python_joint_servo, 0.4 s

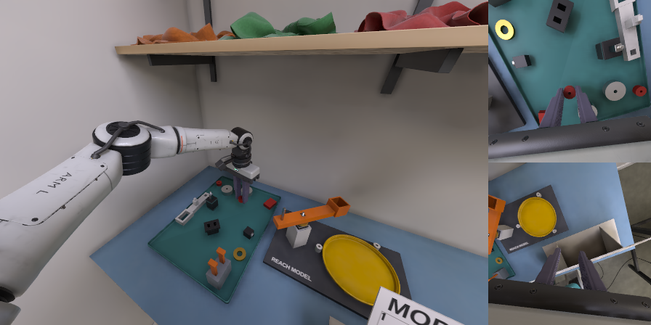R joints 142 64 -108 115 -57 108 -87, 334 -298 323, 0 0 -100, -65 -76 1, 40. L joints 96 21 -113 57 -74 76 12, 603 191 60, 1 0 -100, 37 93 0, 26. Torso joints 340. Base. Camera 155 29 530, 80 27 -54, 32 -95 0
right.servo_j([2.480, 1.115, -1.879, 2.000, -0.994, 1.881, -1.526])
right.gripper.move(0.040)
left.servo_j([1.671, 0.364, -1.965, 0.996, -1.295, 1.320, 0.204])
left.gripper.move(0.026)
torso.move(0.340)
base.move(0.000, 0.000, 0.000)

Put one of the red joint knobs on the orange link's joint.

right.servo_j([2.482, 1.115, -1.879, 1.999, -0.993, 1.883, -1.526])
left.servo_j([1.795, 0.283, -1.998, 1.101, -1.204, 1.357, 0.938])
left.gripper.move(0.000)
torso.move(0.339)
